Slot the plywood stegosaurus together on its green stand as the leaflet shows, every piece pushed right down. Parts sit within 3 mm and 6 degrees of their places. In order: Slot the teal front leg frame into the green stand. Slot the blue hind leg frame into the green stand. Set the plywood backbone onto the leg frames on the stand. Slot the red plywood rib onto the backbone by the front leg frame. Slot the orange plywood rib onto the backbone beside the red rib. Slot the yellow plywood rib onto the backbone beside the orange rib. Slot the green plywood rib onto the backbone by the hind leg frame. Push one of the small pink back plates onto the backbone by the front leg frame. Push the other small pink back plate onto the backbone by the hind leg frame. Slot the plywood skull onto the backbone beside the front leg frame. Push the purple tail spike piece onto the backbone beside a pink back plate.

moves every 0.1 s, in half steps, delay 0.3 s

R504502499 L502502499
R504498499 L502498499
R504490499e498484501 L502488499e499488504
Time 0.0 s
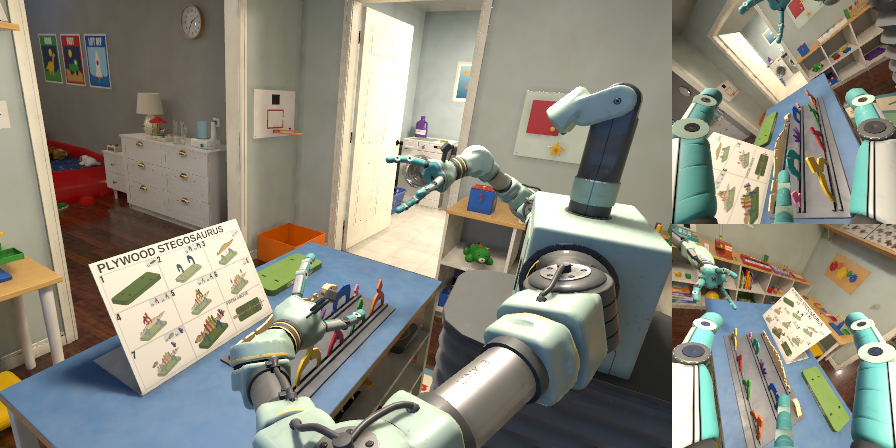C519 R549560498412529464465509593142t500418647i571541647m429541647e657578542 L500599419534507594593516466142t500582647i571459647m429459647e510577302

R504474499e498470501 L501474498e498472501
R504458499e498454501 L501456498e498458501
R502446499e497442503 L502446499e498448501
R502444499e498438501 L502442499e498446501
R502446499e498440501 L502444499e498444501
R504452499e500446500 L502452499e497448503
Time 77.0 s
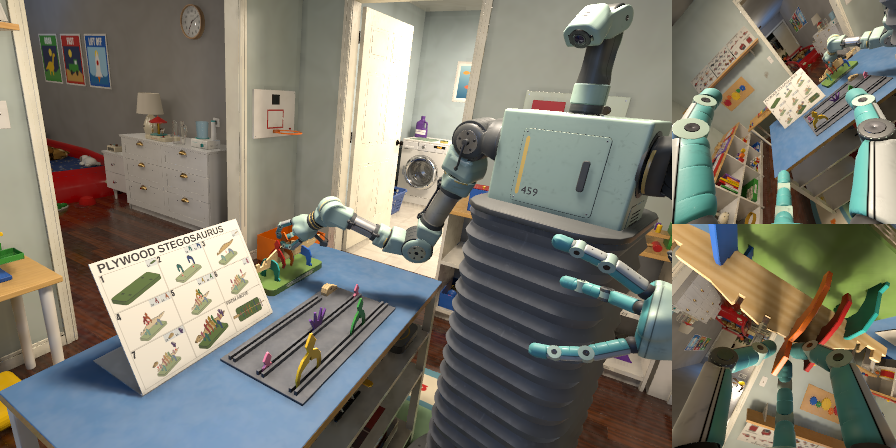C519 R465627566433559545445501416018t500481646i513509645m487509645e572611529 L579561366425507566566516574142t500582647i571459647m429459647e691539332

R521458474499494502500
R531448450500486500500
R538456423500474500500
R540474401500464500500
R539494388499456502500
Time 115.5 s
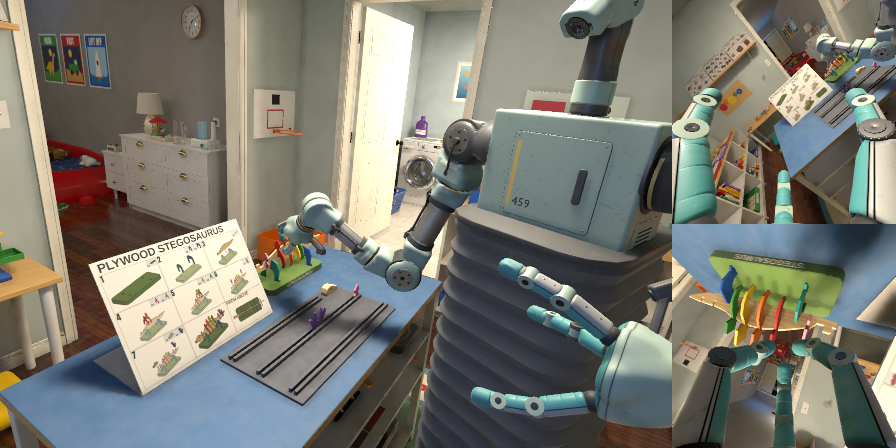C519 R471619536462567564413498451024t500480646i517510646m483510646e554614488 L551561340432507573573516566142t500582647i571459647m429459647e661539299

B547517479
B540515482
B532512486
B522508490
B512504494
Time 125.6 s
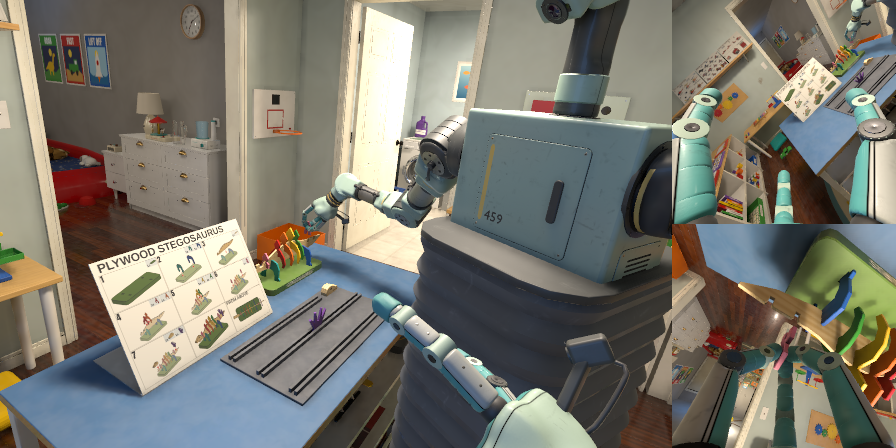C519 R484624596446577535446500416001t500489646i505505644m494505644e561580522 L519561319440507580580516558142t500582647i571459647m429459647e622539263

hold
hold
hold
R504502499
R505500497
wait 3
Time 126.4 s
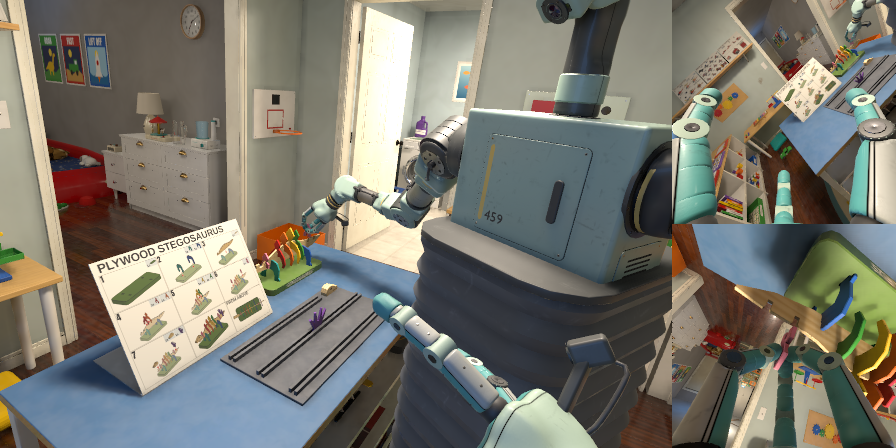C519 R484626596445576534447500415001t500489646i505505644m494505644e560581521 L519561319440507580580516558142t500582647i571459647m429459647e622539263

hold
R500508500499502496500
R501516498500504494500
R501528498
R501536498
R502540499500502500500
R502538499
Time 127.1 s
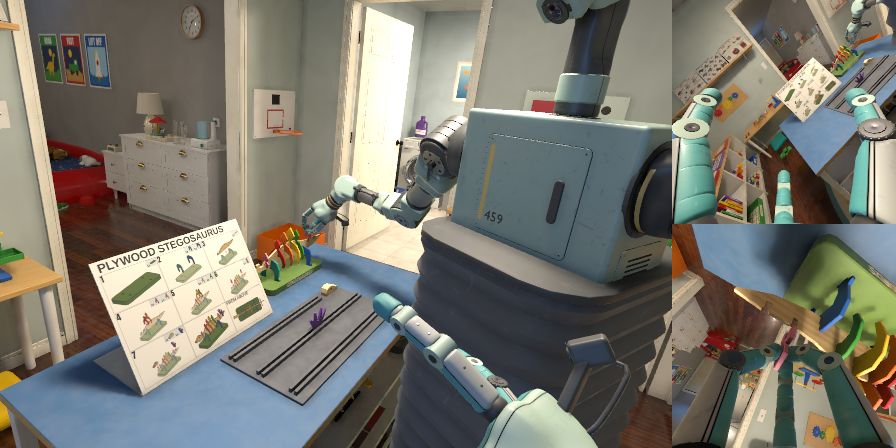C519 R484627596446577534447501415001t500489646i505505644m494505644e560581521 L519561319440507580580516558142t500582647i571459647m429459647e622539263

R502528501
R502518501
hold
Ri478485481
hold
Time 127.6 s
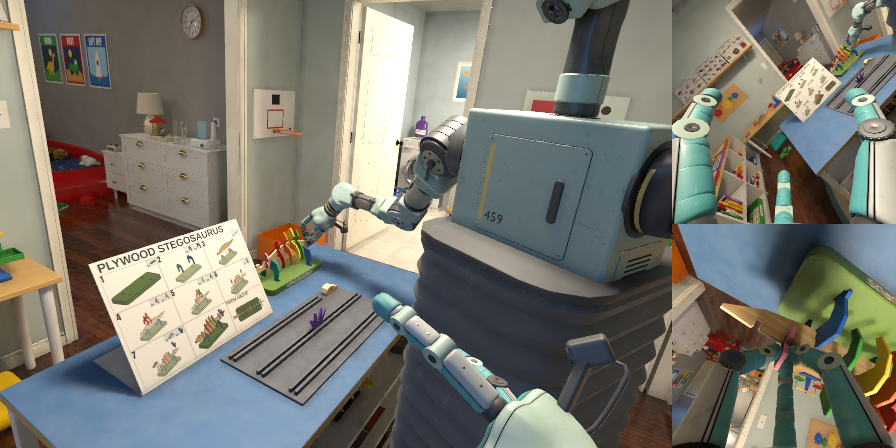C519 R484634595448578535445501416001t500489646i505505644m494505644e558583520 L519561319440507580580516558142t500582647i571459647m429459647e622539263

hold
R502504501t500511494i488492492m512492492
R502502501t500501500i499500500m501500500
Rt500499500i501501500m499501500
Rt500498500i502501500m498501500
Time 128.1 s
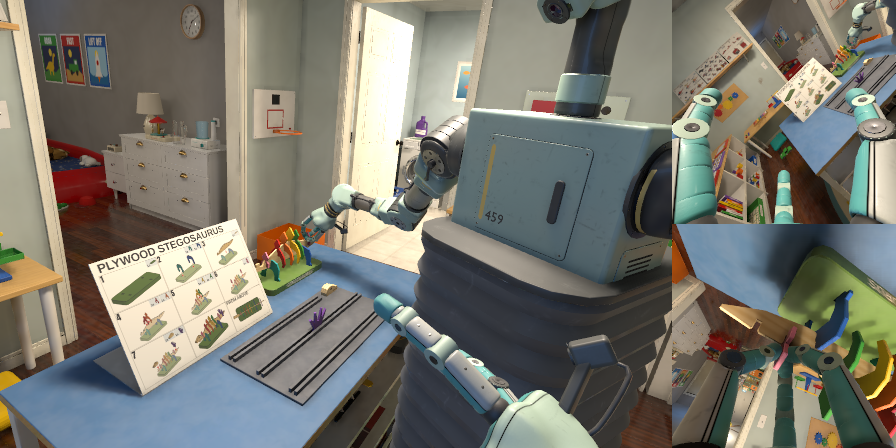C519 R484634595448578535445501416001t500489646i505505644m494505644e558583520 L519561319440507580580516558142t500582647i571459647m429459647e622539263

Rt500497499i504502500m498502499
Rt500494499i509504501m495503500
Rt500493500i512505502m494503501
Rt500496501i514505504m494502502
Rt500499501i515505505m496501502
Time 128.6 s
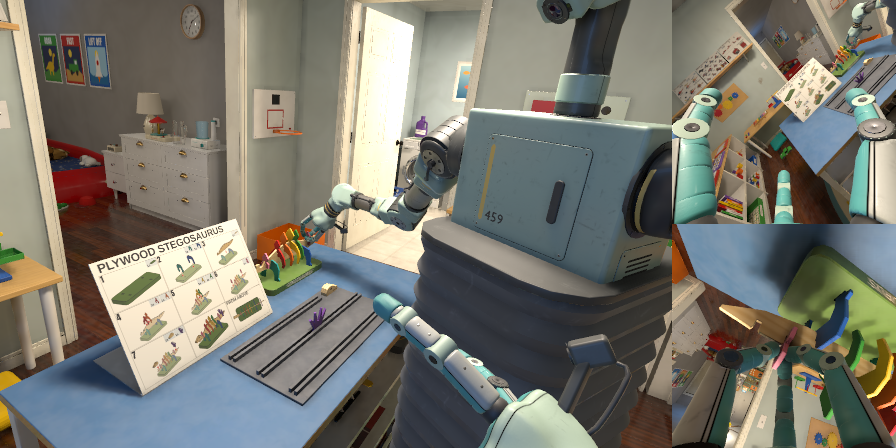C519 R484634595448578535445501416007t500485646i505506644m491507645e558583520 L519561319440507580580516558142t500582647i571459647m429459647e622539263

Ri515506505m497501501
Ri515506505
Ri514506505
Ri500500501
Ri493498499
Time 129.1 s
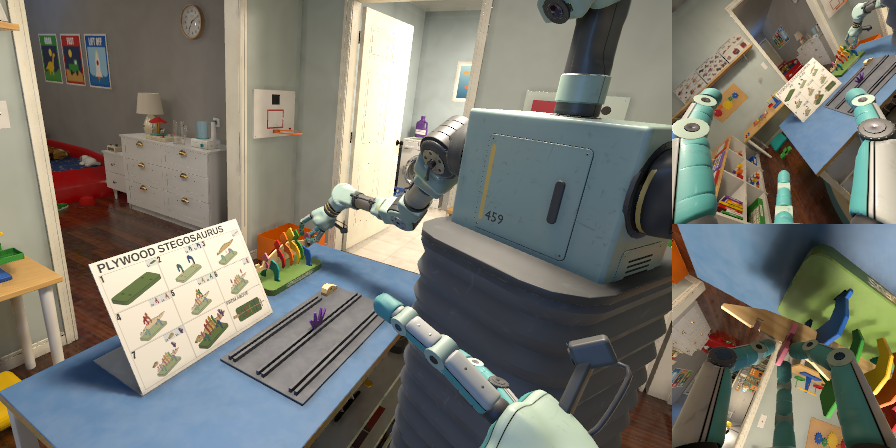C519 R484634595448578535445501416020t500479647i513508643m484509646e558582520 L519561319440507580580516558142t500582647i571459647m429459647e622539263

Ri492497499
Ri495498499
hold
R502502501
hold
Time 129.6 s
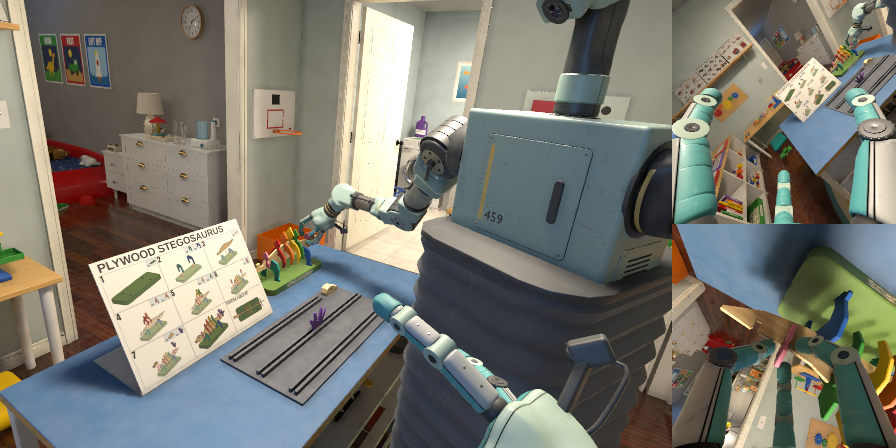C519 R484634595448578535445502416026t500480647i521512648m483510646e558583520 L519561319440507580580516558142t500582647i571459647m429459647e622539263

hold
R507484496t500497500i503502500m497502500
R513464489498504499500t500487500i510506500m490506500
R521452474496512499500t500486500i510506500m489506500
R525454461492522498500t500492500m492504500
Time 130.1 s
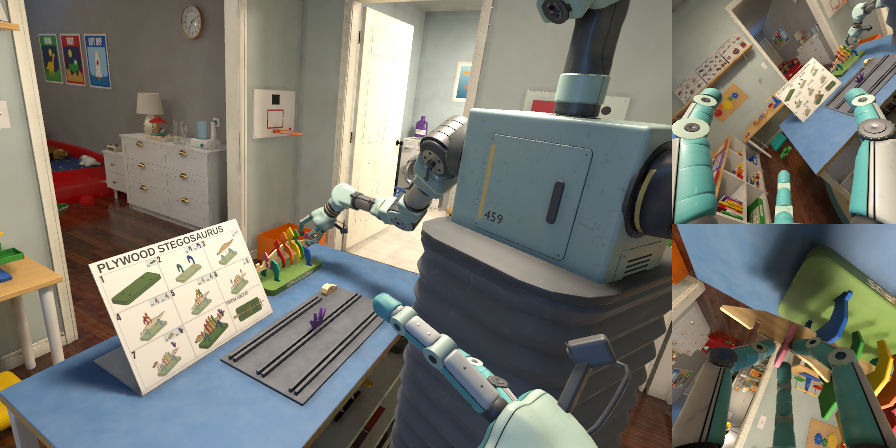C519 R484634595448578535445502416024t500480647i518510647m483510646e558583520 L519561319440507580580516558142t500582647i571459647m429459647e622539263

R525474451488532497500
R522496448484540498500e517528475
R520512447482544497500e504534470
R516520446482544497500
R516522446482544497500
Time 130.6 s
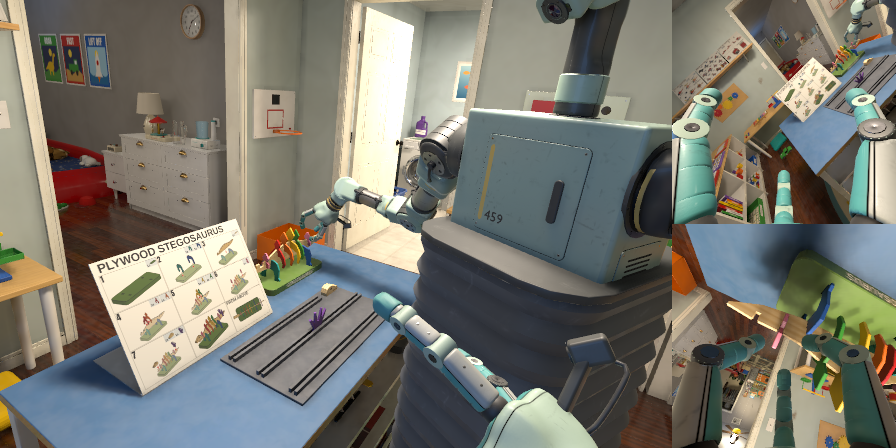C519 R488627590453580537437499422049t500467647i527516647m472516646e566584519 L519561319440507580580516558142t500582647i571459647m429459647e622539263

R516522446483544495500
R518522447483546495500
R518520447483544495500
R518522447482544497500
R518522447482544497500e473534462
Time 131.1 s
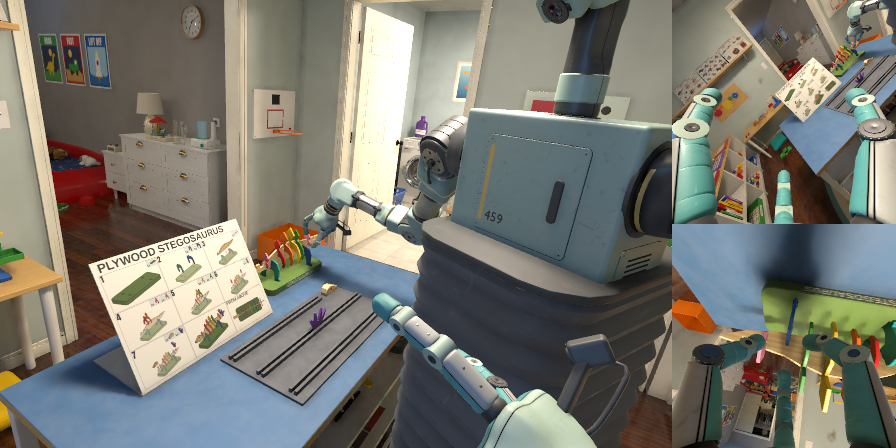C519 R491629580465585540418493443049t500467647i528516647m472516646e566591512 L519561319440507580580516558142t500582647i571459647m429459647e622539263

R516522446482544497500
R518522447483544495500
R518522447483544495500
R518524447483544495500
R518524447483544495500
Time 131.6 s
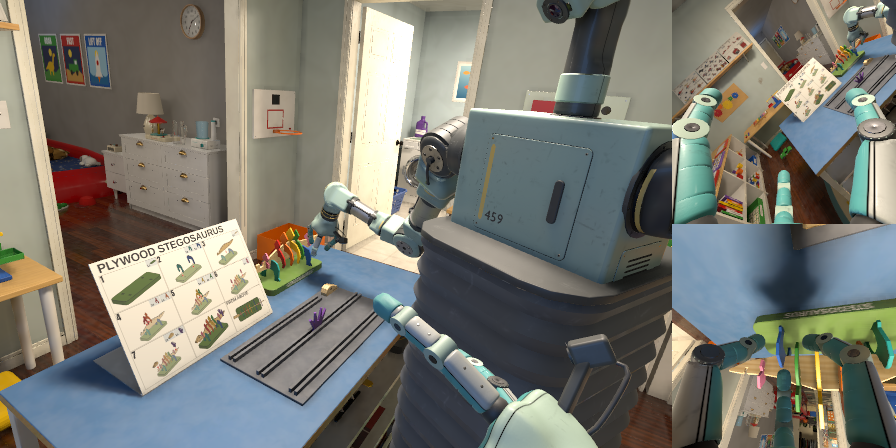C519 R495634568481591537404490475049t500467647i528516647m472516646e561597505 L519561319440507580580516558142t500582647i571459647m429459647e622539263

R518524447483544495500
R515522448483544495500
R515522448482546497500
R517522449482546497500
R517522449485544496500
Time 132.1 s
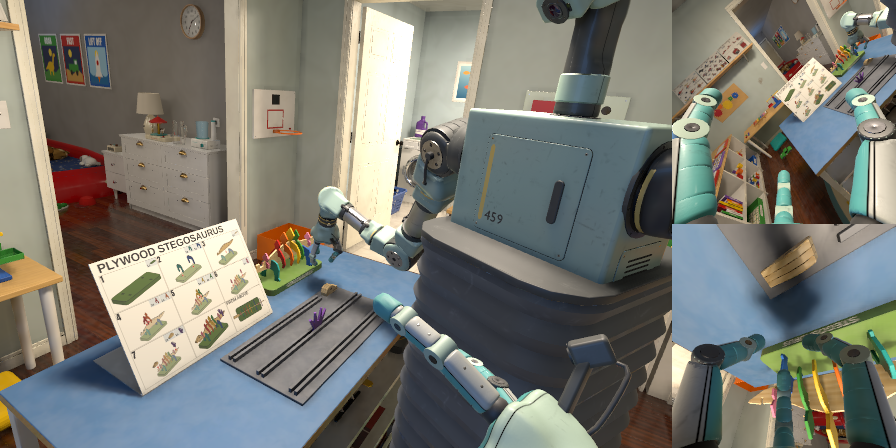C519 R499639557494595530401491507049t500467647i528516647m472516646e554604496 L519561319440507580580516558142t500582647i571459647m429459647e622539263

R517522451485540496500
R516520455486538496500
R513518464486530496500
R511514474490524497500
R506510485
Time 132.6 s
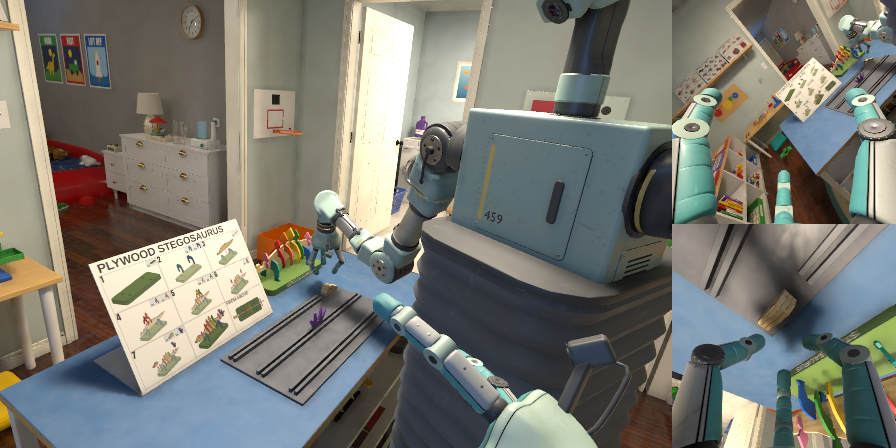C519 R502643546503598519408496538049t500467647i528516647m472516646e544608485 L519561319440507580580516558142t500582647i571459647m429459647e622539263

hold
hold
R502502501
hold
hold
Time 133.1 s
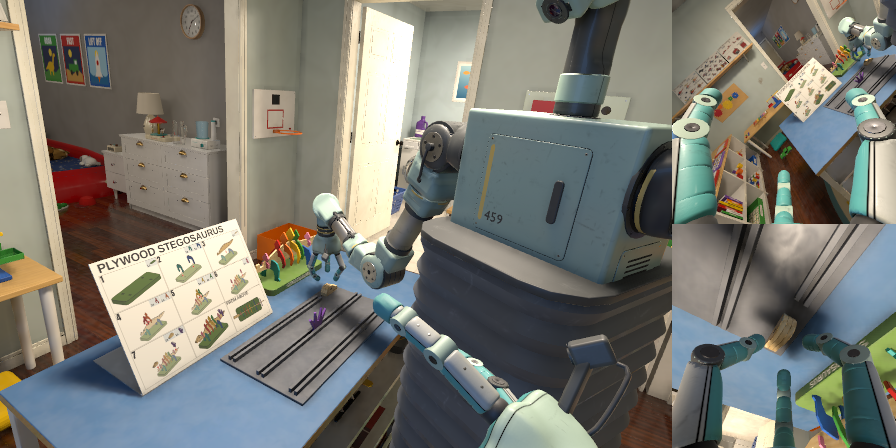C519 R504645540507599512415500553049t500467647i528516647m472516646e539610479 L519561319440507580580516558142t500582647i571459647m429459647e622539263

R501516502
R501532504499502502500
R501550504
R503558505
R505556503
R506548502
R504532501
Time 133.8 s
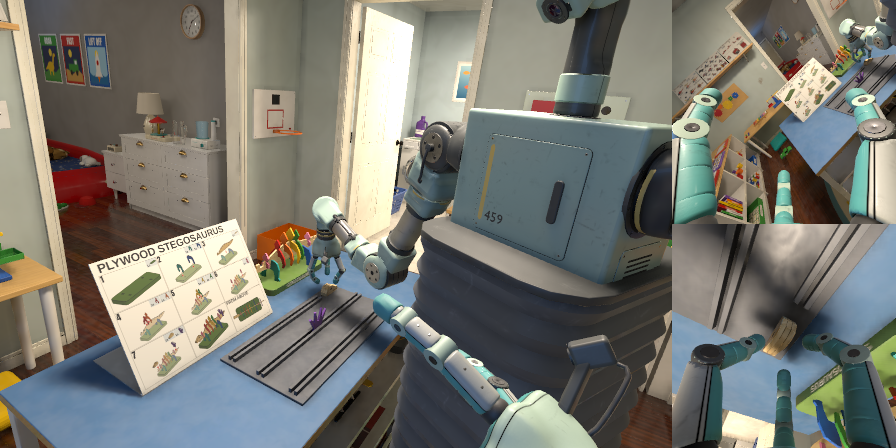C519 R504649540507599512415500553049t500467647i528516647m472516646e542610480 L519561319440507580580516558142t500582647i571459647m429459647e622539263

hold
hold
hold
hold
hold
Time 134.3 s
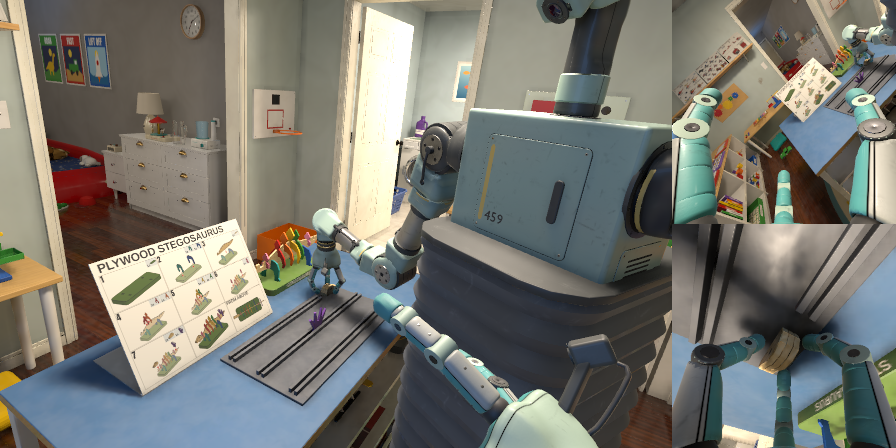C519 R505657541507599512415500553049t500467647i528516647m472516646e547610482 L519561319440507580580516558142t500582647i571459647m429459647e622539263

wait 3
R499502502t500505500i495497500m504498500
hold
Rt500505500i495497500m504498500
Rt500505500i495497500m504498500
R502502501t500505500i495497500m504498500
Rt500505500i495497500m504498500
Rt500501500i495497500m504497500
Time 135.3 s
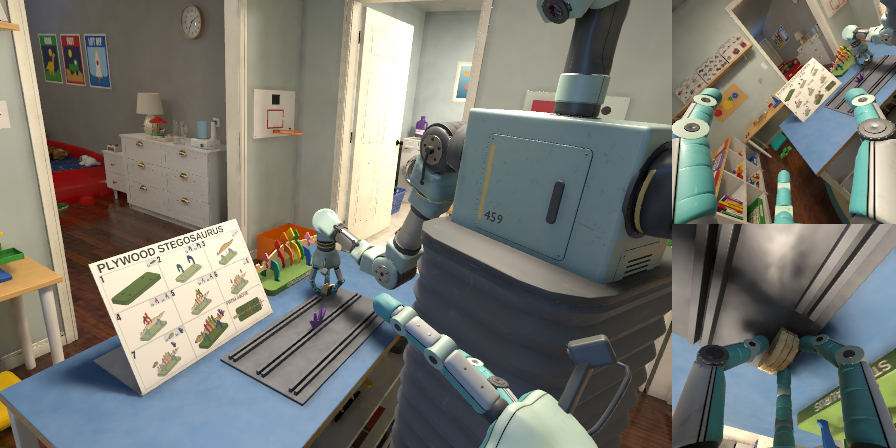C519 R504657541507599512415499553040t500472647i523514647m475514646e547610482 L519561319440507580580516558142t500582647i571459647m429459647e622539263

Ri500499499m504497500
Rm504497500
Rm505497499
Rm505496500
Rm505496499
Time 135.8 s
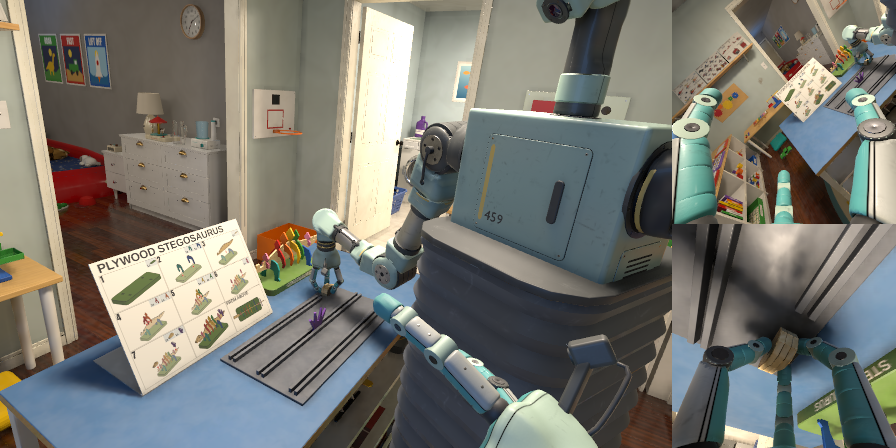C519 R504657541507599512415499553030t500475647i518511647m480512647e547610482 L519561319440507580580516558142t500582647i571459647m429459647e622539263

Rm505496499
Rm506496499
Rt500507498i495497498m506495497
Rt500516493i484491492m515489490
Rt500524489i475486485m523484482
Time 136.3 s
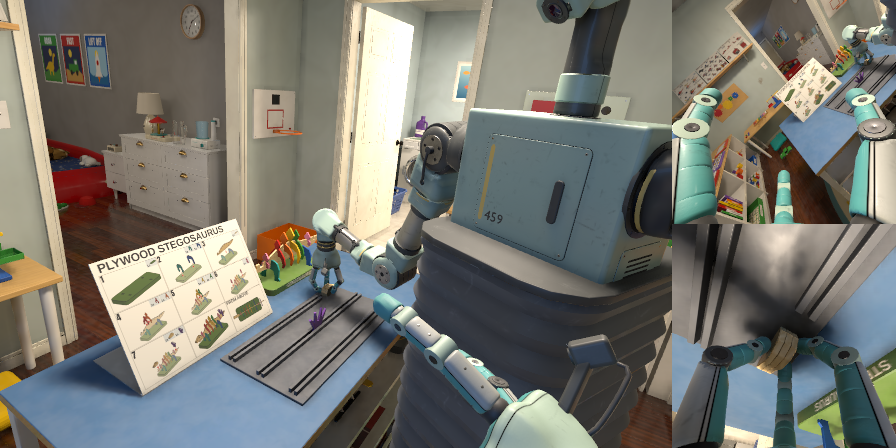C519 R504657541507599512415499553028t500474647i519511646m485510647e547610482 L519561319440507580580516558142t500582647i571459647m429459647e622539263

Rt500526486i479485485m522482481
R502490501t500526487i485486489m517482485
R502470501i484486488m516482486
R498450501500494500500m515482486
R491440502500484500500i484486487
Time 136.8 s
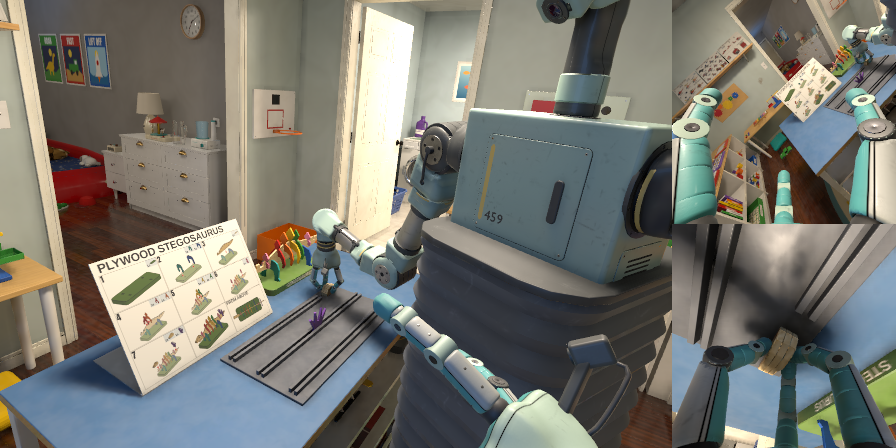C519 R504657541507599512415499553014t500476647i508509642m496509643e547610482 L519561319440507580580516558142t500582647i571459647m429459647e622539263

R485444500500472500500
R478460498500462500500
R473476499500456500500
R471486499500452500500m514481486
R471488501500450500500
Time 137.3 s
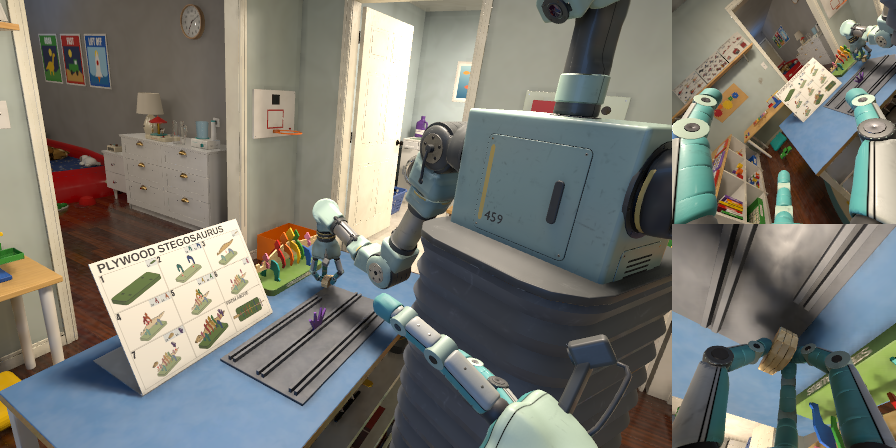C519 R503648541506599512412499547014t500476647i507509642m496509643e542610481 L519561319440507580580516558142t500582647i571459647m429459647e622539263

R471488499500450500500e509490527
R471488499500450500500
R471488499500450500500m513480486
R471486499500450500500
R471486499500450500500
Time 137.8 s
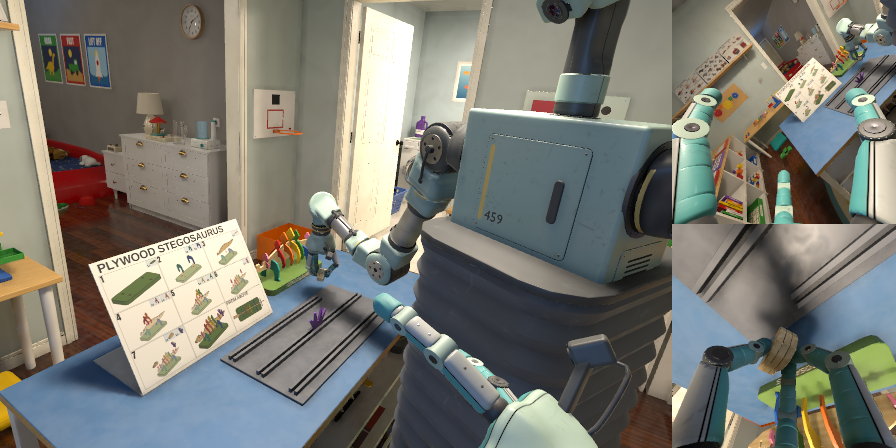C519 R497644540502599514401499516014t500476647i507509642m496509643e543608485 L519561319440507580580516558142t500582647i571459647m429459647e622539263

R471486499500450500500
R471488499499452502500
R471488499499452502500m513479486
R471488499499452502500
R471486499500450500500
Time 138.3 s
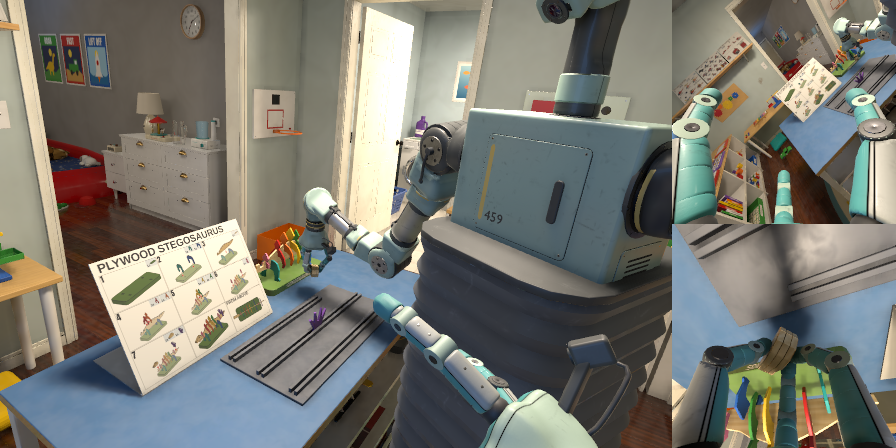C519 R491641540497599514402500481014t500476647i507509642m496509643e545606491 L519561319440507580580516558142t500582647i571459647m429459647e622539263

R473488499500450500500m512478486
R471486499500450500500
R471488499500450500500
R471486499499450502500
R471488499499450502500e486482521
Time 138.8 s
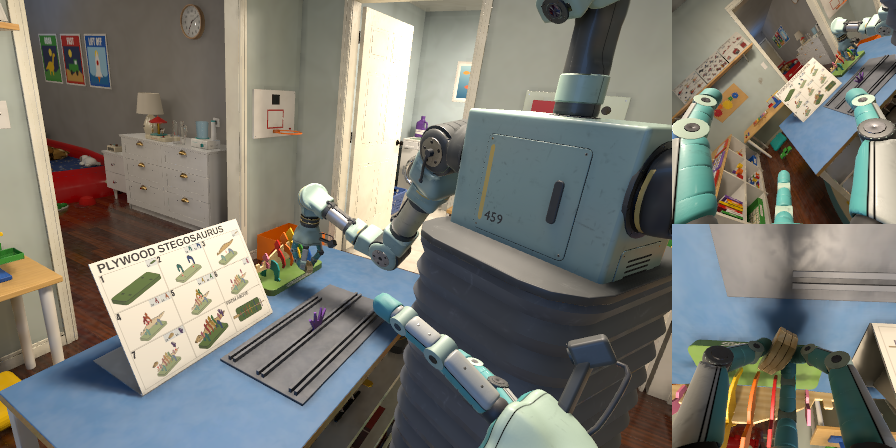C519 R484638539492599512414500448014t500476647i507509642m496509643e545602496 L519561319440507580580516558142t500582647i571459647m429459647e622539263

R471486499499450502500t501526486m511477486e483482518
R471486499500450500500
R471486499500452500500
R471486499500452500500
R471488499500452500500t501527486m511477487
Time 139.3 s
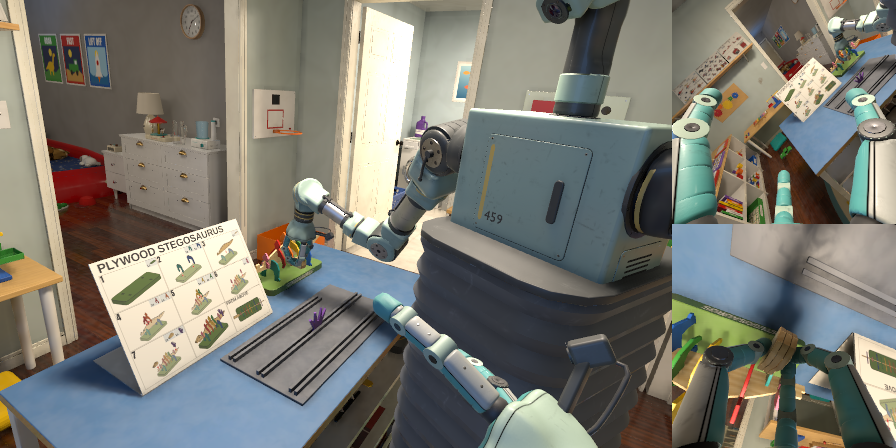C519 R479635539489599509435500424014t500476647i507509642m496509643e543599501 L519561319440507580580516558142t500582647i571459647m429459647e622539263

R471486499500450500500
R471486499499450502500t500526487m519484483
R471486499499450502500e474478514
R471486499499450502500e472480511
R471486499502450501500
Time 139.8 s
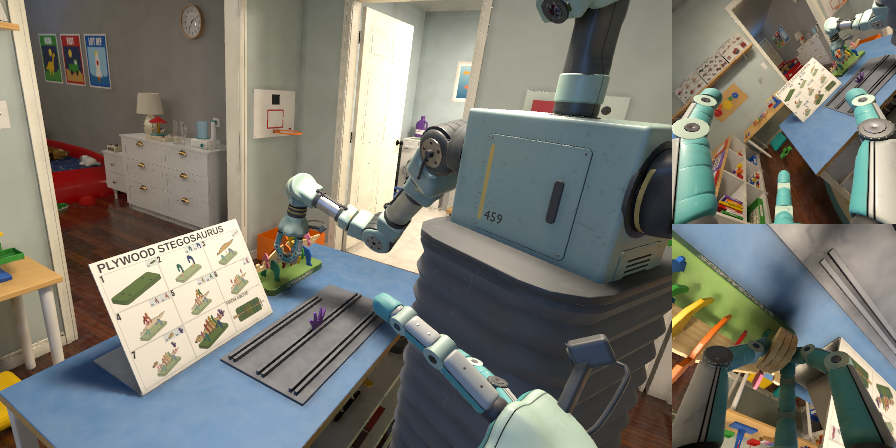C519 R472632539487599504468500405014t500476647i506508642m495508643e540594506 L519561319440507580580516558142t500582647i571459647m429459647e622539263

R471486499502450501500
R471486499502452501500
R471486499500452500500
R471486499500452500500
R471486499500450500500
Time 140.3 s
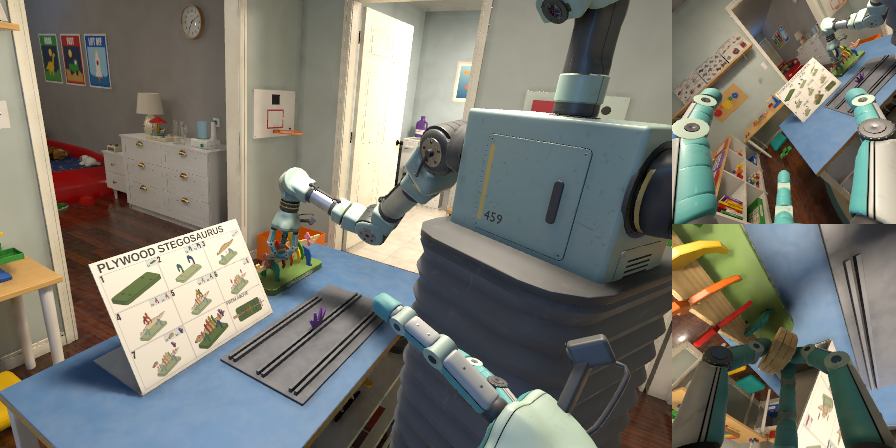C519 R466629538486599500500500400014t500476647i507509642m496509643e535590509 L519561319440507580580516558142t500582647i571459647m429459647e622539263

R471486499499450502500m518483484
R471486499499450502500e460472504
R471486499499452502500
R469484498500452500500
R471486499502450501500
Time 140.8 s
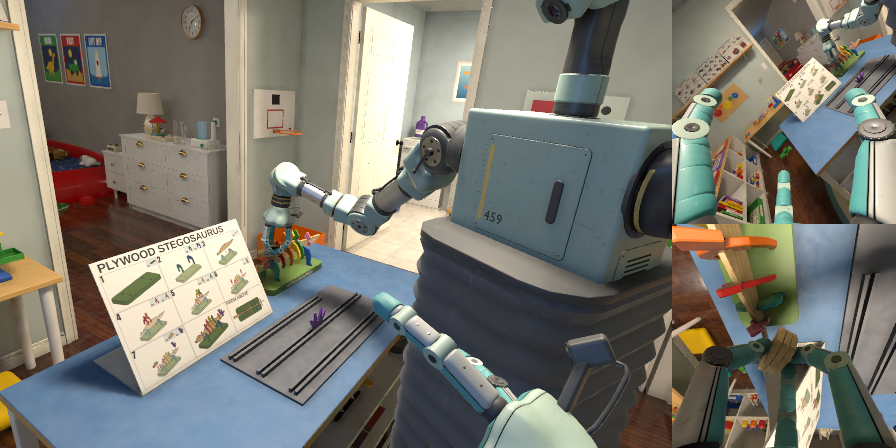C519 R459626538487599495538500407014t500476647i507509642m496509643e529584511 L519561319440507580580516558142t500582647i571459647m429459647e622539263

R471486499502450501500
R471488499502450501500
R472504497499454502500
R476532498499460502500
R484556498500472500500
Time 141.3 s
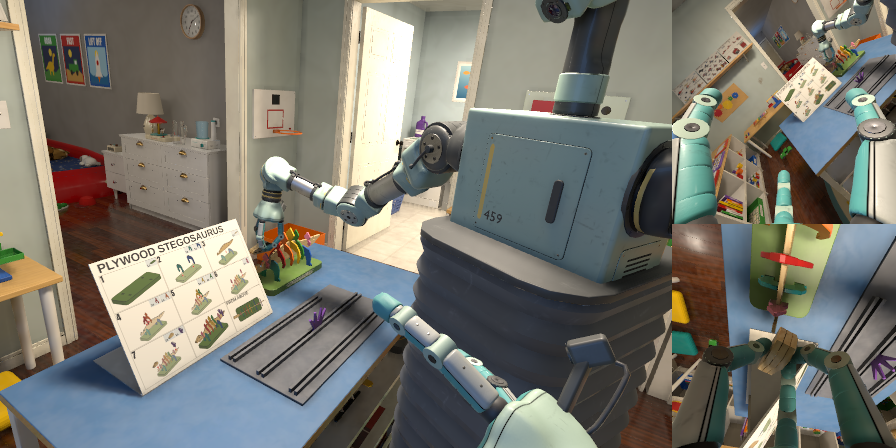C519 R453623538490599491567500426014t500476647i507509642m496509643e521578512 L519561319440507580580516558142t500582647i571459647m429459647e622539263

R492564500500484500500
R498550499
R502532501
hold
hold
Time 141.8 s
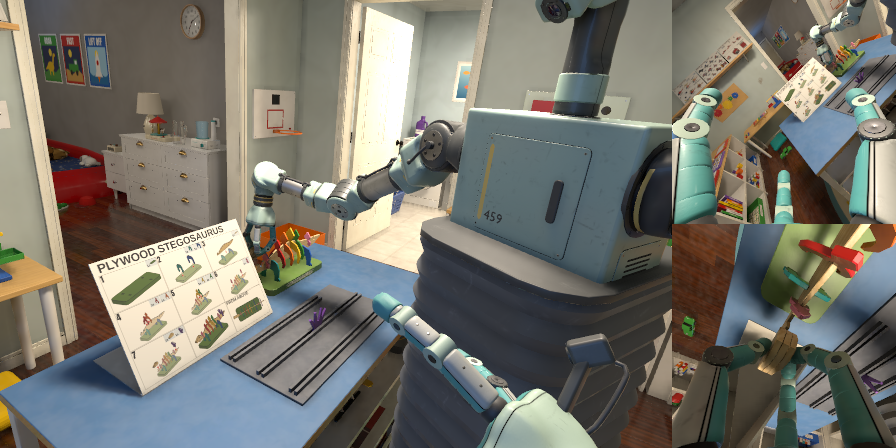C519 R448628537493599488584500445014t500476647i507509642m496509643e514574510 L519561319440507580580516558142t500582647i571459647m429459647e622539263

hold
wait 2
R502500499
hold
hold
R505502497503500503500
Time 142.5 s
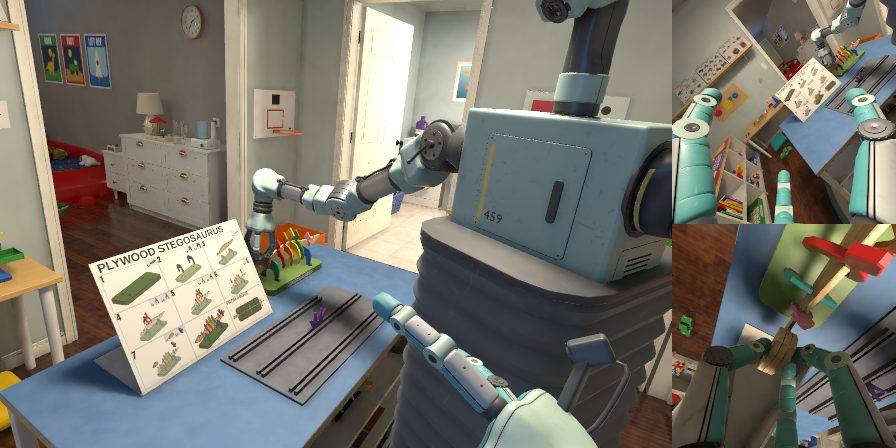C519 R448633537493599488584500446014t500476647i507509642m496509643e513575510 L519561319440507580580516558142t500582647i571459647m429459647e622539263

R507504496505500505500
R510506494506502508500
R509506496506504508500
R507512496507504506500
R507520498505502505500
R505524497
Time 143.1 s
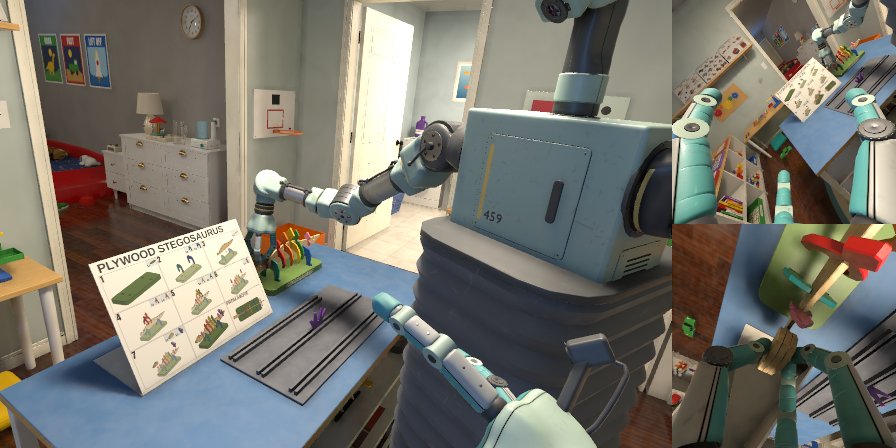C519 R449634537490599491584504446014t500476647i507509642m496509643e516577510 L519561319440507580580516558142t500582647i571459647m429459647e622539263

R502526499
R502520499
R502514501
hold
hold
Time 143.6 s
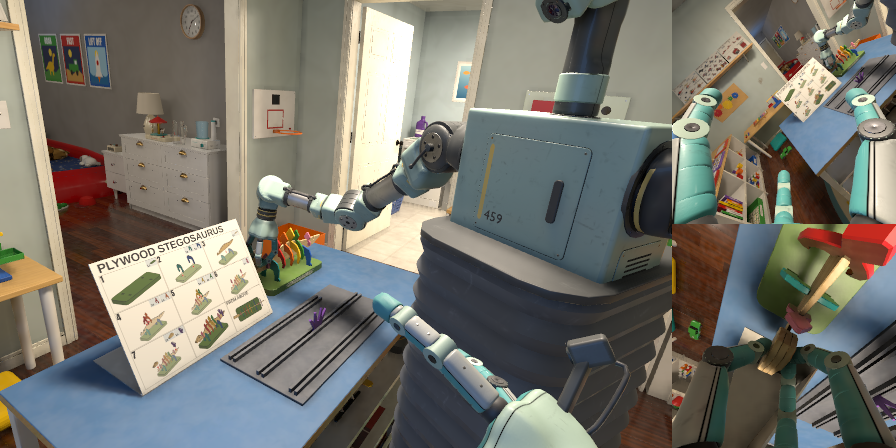C519 R449637536487599493583507445014t500476647i507509642m496509643e520581509 L519561319440507580580516558142t500582647i571459647m429459647e622539263

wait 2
R502498499t500513495i492493495m510491493
R502496499t500500499i499500500m501500500
Rt500499500i501501500m499501500
R502498501t500498500i502501500m498501500
Rt500497500i503501500m497501500
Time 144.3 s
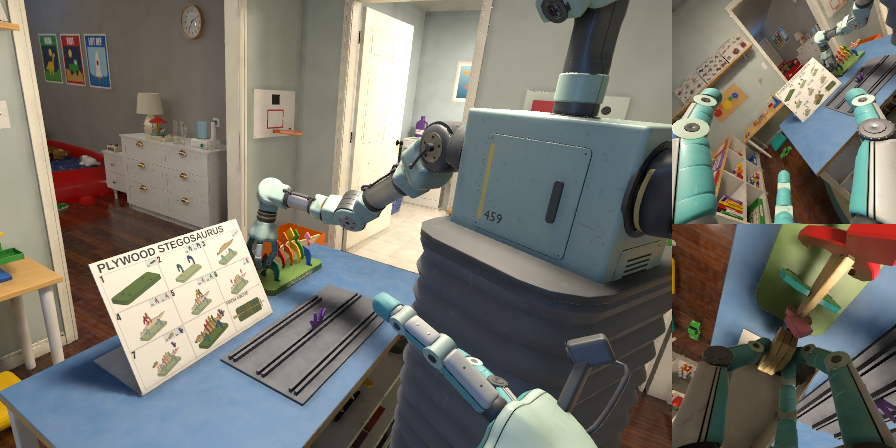C519 R449639536487599493583507445014t500476647i507509642m496509643e520581509 L519561319440507580580516558142t500582647i571459647m429459647e622539263

R502496501t500493500i510504502m488505501
R502486501t500491500i515506503m482506502
R504474501t500495500i514505503m483505502e498498501
R504466501t500501500i510503502m489503502
R504466501i506501501m494501501
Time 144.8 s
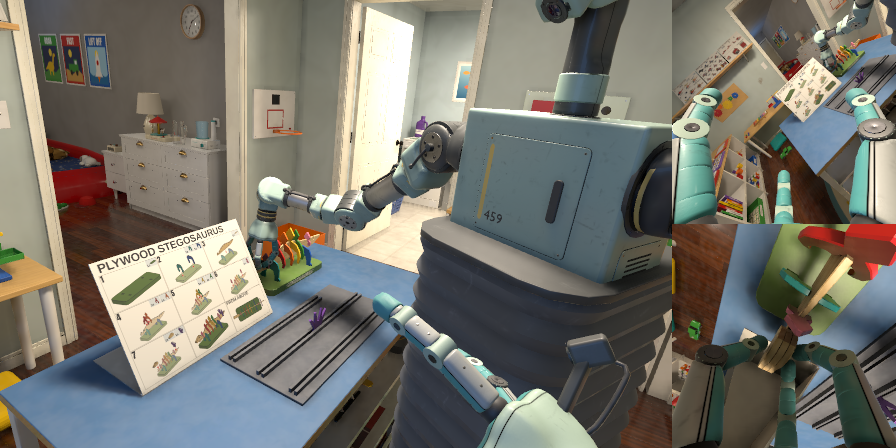C519 R449638536487599493583507445029t500469647i514512644m488513644e520581509 L519561319440507580580516558142t500582647i571459647m429459647e622539263

R504476499
Rm498500500
hold
hold
Ri501500500
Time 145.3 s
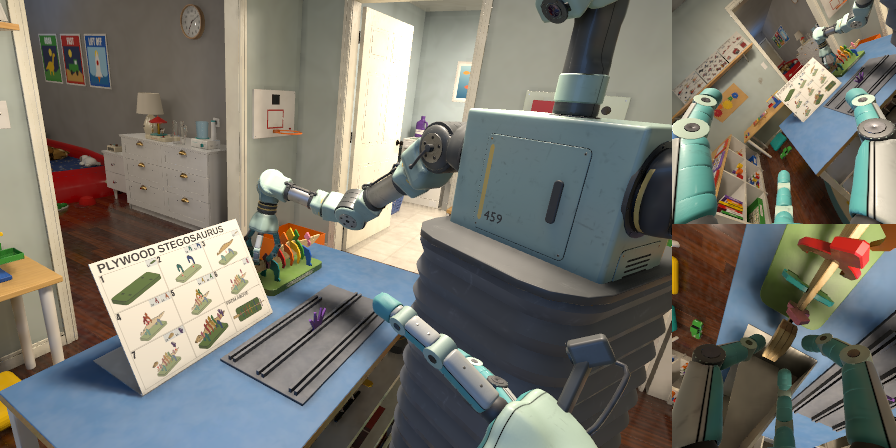C519 R449632536487599493583507445048t500468647i527516646m473516647e520580509 L519561319440507580580516558142t500582647i571459647m429459647e622539263

hold
R504492499t500509499i493496500m507496500
R506472500t500512499i490494500m510494500
R521458489496500501500t500506500i495498500m505497500
R542452474490500506500t500506498i492496497m508495497
R570468454483498508500t500502500i497499500m503498500
R588490438477498510500t500506498i493495497m508495497e595554500
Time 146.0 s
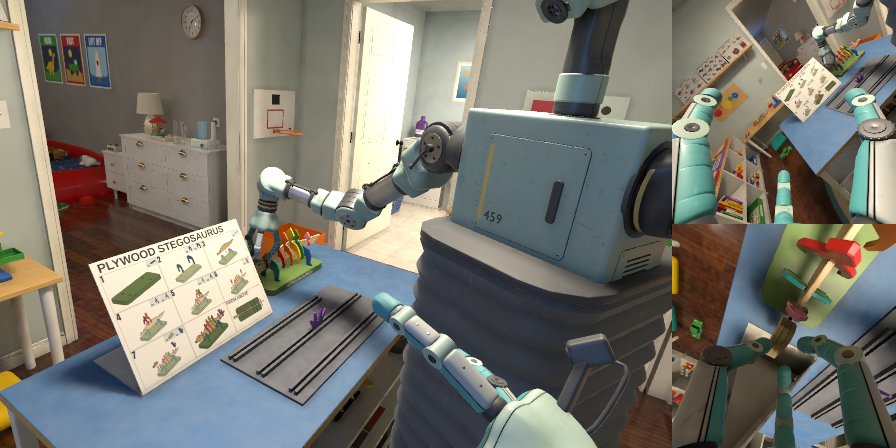C519 R450631536487599493583507445036t500475646i523513647m477513647e521580510 L519561319440507580580516558142t500582647i571459647m429459647e622539263

R601510427472498511500t500513494i484490491m516490491e608560489
R605524422470498513500t500501500i499499500m502499500e613562480
R605528420470496513500t500504499i494497498m506497498e616558474
R605530422470496513500t500493505i509506506m491506506e616552466
R605530420470496513500t500494503i507504504e614550459
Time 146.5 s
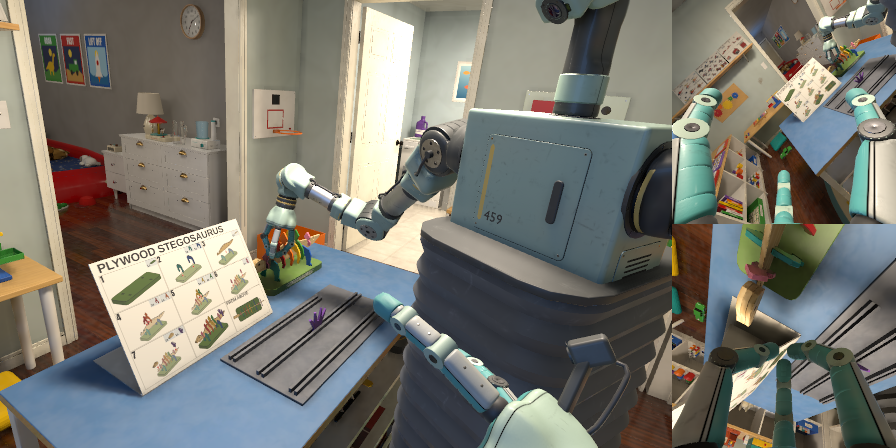C519 R462625527481597483583506445011t500485643i511506642m489506643e535588511 L519561319440507580580516558142t500582647i571459647m429459647e622539263

R605528422472498513500e612544450
R605528422472498513500e610540444
R603530421472498513500e607536437
R598534424472496511500m499500500e596532432
R588540432475496510500e581530428
